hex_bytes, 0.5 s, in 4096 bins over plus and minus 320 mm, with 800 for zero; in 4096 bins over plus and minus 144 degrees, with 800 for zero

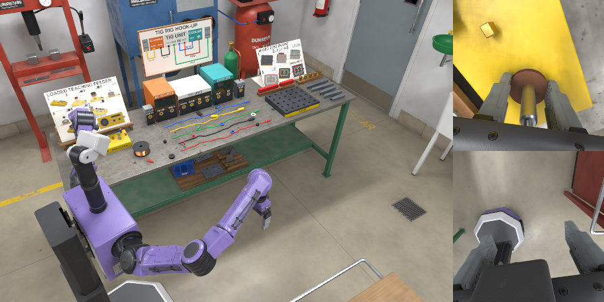R 122 1075 839, 0 100 0, 63 0 -77, 94. L -822 1294 1539, 0 100 0, -13 0 -99, 45. Base. Camera 2197, 0 65 76, 100 0 0

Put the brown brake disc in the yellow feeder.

800800800800800800000800800800800800800621800800800
